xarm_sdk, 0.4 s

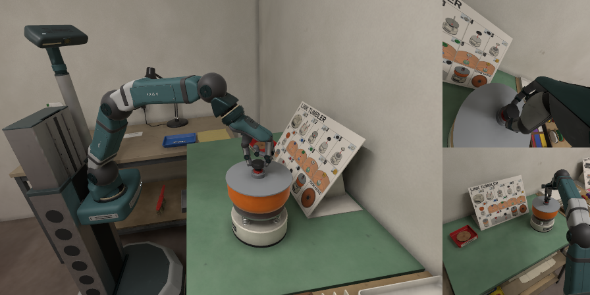R 638 -297 237, 0 0 -100, 88 -48 0, 17, tips 10 24 125, 19 67 125, 7 44 70. Camera 519 -872 575, 3 90 -44, 99 -7 -8
arm.set_servo_cartesian([638.2, -297.4, 236.8, 179.8, 0.0, 61.5])
arm.set_gripper_position(149)
arm.move_thumb(9.9, 23.8, 124.7)
arm.move_index(19.0, 66.9, 125.4)
arm.move_middle(6.7, 44.3, 69.9)

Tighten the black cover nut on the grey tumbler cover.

arm.set_servo_cartesian([638.0, -297.3, 236.8, 179.9, 0.0, 61.5])
arm.set_gripper_position(37)
arm.move_thumb(15.1, 22.1, 123.9)
arm.move_index(15.3, 69.4, 124.7)
arm.move_middle(6.7, 44.3, 69.2)
